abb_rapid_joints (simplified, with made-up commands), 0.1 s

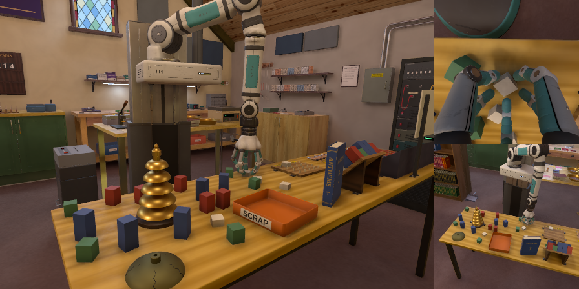R joints -51 64 118 -3 -2 5, 285 283 743, 0 0 -100, 66 75 -1, 47, tips 0 -32 147, 30 -10 147, 18 25 146, -18 25 146, -30 -9 146. Torso joints 813. Camera 1189 -279 1055, -89 41 -19, 42 91 2
MoveAbsJ [-51.3,63.8,118.0,-2.5,-1.6,5.1], v10, fine, tool0;
g_MoveTo 46.9;
Set_thumb [0.0,-31.7,146.8];
Set_index [30.2,-9.8,146.6];
Set_middle [18.5,25.2,146.4];
Set_ring [-18.3,25.5,146.2];
Set_little [-30.0,-9.2,146.2];
Set_torso [813.0];

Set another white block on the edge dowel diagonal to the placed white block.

MoveAbsJ [-51.4,64.6,117.4,-1.2,-1.9,3.8], v60, fine, tool0;
g_MoveTo 38.4;
Set_thumb [0.0,-26.1,146.8];
Set_index [25.3,-7.8,146.6];
Set_middle [15.5,21.2,146.4];
Set_ring [-16.3,22.5,146.2];
Set_little [-26.0,-8.2,146.2];
